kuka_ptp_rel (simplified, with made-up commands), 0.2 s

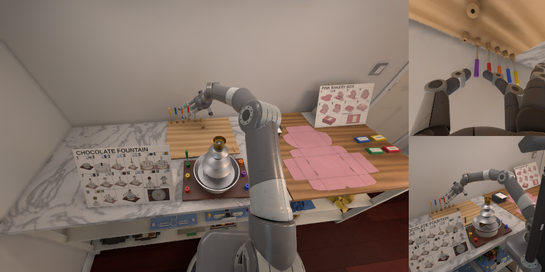R joints 2 57 29 59 -20 36 -120, 904 248 164, 53 37 -77, -57 82 1, 26, tips 0 -25 176, 30 122 159, 0 23 178, -30 122 160. Torso joints 771. Base. Camera 21 161 782, 70 3 -71, 4 -100 0

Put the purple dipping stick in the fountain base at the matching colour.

PTP_REL {A1 -0.24, A2 0.52, A3 -0.08, A4 -0.64, A5 -0.10, A6 0.11, A7 -0.05}
GRIP(25.8)
